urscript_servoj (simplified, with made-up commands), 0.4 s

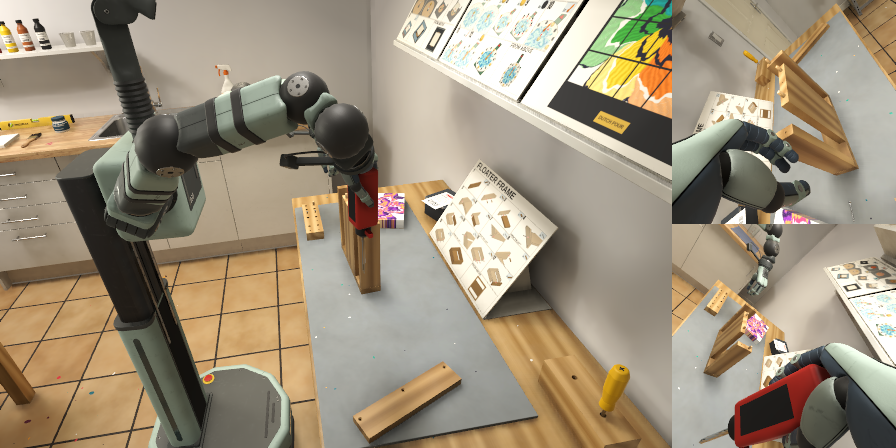R joints 146 38 27 51 56 -88 -128, 513 -351 473, 4 14 -99, 34 93 15, 25, tips -17 18 97, 19 50 103, 6 61 105, -11 61 102. L joints 106 62 86 106 61 -16 -96, 490 220 264, 0 0 -100, -55 84 0, 18, tips 13 -24 105, 20 -55 105, 5 -55 105, -8 -34 55. Torso joints 836. Base. Camera 447 -993 816, 4 85 -53, 99 -8 -7
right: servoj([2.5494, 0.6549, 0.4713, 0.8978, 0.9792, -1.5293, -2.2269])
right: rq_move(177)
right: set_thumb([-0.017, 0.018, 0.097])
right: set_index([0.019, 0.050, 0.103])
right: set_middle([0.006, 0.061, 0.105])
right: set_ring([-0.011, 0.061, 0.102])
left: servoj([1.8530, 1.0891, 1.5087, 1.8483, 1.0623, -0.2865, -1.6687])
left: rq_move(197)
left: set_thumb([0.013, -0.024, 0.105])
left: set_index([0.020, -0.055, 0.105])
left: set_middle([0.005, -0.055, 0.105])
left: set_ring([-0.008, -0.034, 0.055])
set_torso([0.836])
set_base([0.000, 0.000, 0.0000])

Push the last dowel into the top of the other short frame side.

right: servoj([2.5500, 0.6539, 0.4714, 0.8971, 0.9790, -1.5289, -2.2266])
right: rq_move(223)
right: set_thumb([0.008, 0.064, 0.079])
right: set_index([0.017, 0.030, 0.092])
right: set_middle([0.004, 0.047, 0.100])
right: set_ring([-0.009, 0.051, 0.099])
left: servoj([1.8768, 1.3146, 1.4280, 1.8088, 1.0996, -0.3865, -1.9310])
left: set_thumb([0.013, -0.023, 0.105])
